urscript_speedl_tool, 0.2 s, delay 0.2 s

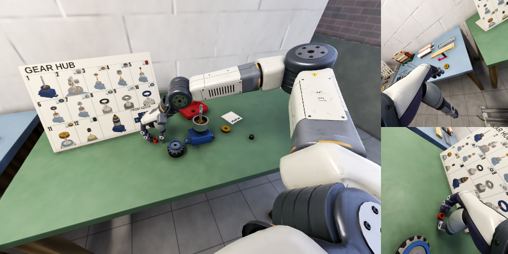R -135 415 421, 0 100 0, -97 0 25, 29, tips 15 25 124, 24 69 125, 7 69 126, -10 40 66, -22 39 60. L -596 202 -110, 0 100 0, 58 0 -81, 96, tips 15 12 123, 21 -106 124, 4 -106 125, -13 -107 122, -28 -104 102. Base. Head -36 41. Camera 1292, 0 65 76, 100 0 0

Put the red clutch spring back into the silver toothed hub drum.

speedl(in_tool([0.000, 0.000, 0.002, 0.00, 0.00, 0.00]), a=5) # right
rq_move(224) # right
set_thumb([0.000, 0.014, 0.000]) # right
set_index([0.000, -0.021, 0.000]) # right
set_middle([0.000, -0.022, 0.000]) # right
set_ring([0.000, 0.000, 0.000]) # right
set_little([0.000, 0.000, 0.000]) # right
speedl(in_tool([0.000, 0.000, 0.000, 0.00, 0.00, 0.00]), a=5) # left
rq_move(0) # left
set_thumb([0.000, 0.000, 0.000]) # left
set_index([0.000, 0.000, 0.000]) # left
set_middle([0.000, 0.000, 0.000]) # left
set_ring([0.000, 0.000, 0.000]) # left
set_little([0.000, 0.000, 0.000]) # left
set_base([0.000, 0.000, 0.00])
set_head([0.00, 0.00])
